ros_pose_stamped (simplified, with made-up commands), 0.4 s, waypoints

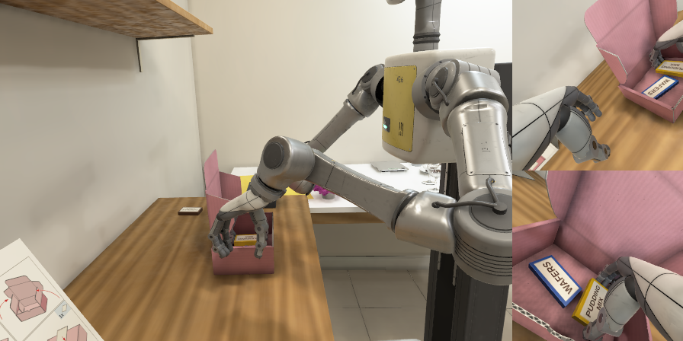R 555 7 27, 0 0 -100, 100 -6 0, 79, tips 11 1 134, 25 96 136, 7 97 135, -11 96 131. L 558 297 135, -1 1 -100, -94 35 1, 54, tips 13 -16 134, 25 -86 136, 6 -86 136, -11 -86 131. Base. Camera 526 1009 489, -1 -97 -25, -100 2 -5
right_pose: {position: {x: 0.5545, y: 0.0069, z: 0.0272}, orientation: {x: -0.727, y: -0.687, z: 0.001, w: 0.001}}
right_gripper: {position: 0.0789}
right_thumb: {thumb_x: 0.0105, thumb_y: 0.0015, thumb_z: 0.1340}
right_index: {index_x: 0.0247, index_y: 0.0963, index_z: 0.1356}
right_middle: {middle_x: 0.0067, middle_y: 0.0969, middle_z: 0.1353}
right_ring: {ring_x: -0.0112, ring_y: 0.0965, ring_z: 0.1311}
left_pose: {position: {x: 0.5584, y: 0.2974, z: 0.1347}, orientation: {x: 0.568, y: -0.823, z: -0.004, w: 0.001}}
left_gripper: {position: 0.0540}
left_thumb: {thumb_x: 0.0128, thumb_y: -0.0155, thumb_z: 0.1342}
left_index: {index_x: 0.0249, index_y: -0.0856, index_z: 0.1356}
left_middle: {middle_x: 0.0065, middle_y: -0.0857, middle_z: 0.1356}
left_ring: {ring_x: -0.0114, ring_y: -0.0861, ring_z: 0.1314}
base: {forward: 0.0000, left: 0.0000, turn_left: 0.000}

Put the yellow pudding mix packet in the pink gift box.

right_pose: {position: {x: 0.5543, y: 0.0060, z: 0.0203}, orientation: {x: -0.726, y: -0.688, z: -0.001, w: 0.001}}
right_gripper: {position: 0.0819}
right_thumb: {thumb_x: 0.0104, thumb_y: -0.0009, thumb_z: 0.1337}
right_index: {index_x: 0.0247, index_y: 0.0974, index_z: 0.1356}
right_middle: {middle_x: 0.0067, middle_y: 0.0979, middle_z: 0.1353}
right_ring: {ring_x: -0.0112, ring_y: 0.0975, ring_z: 0.1311}
left_pose: {position: {x: 0.5583, y: 0.2973, z: 0.1345}, orientation: {x: 0.568, y: -0.823, z: -0.005, w: 0.001}}
left_thumb: {thumb_x: 0.0127, thumb_y: -0.0156, thumb_z: 0.1342}
left_index: {index_x: 0.0249, index_y: -0.0858, index_z: 0.1356}
left_ring: {ring_x: -0.0114, ring_y: -0.0862, ring_z: 0.1314}
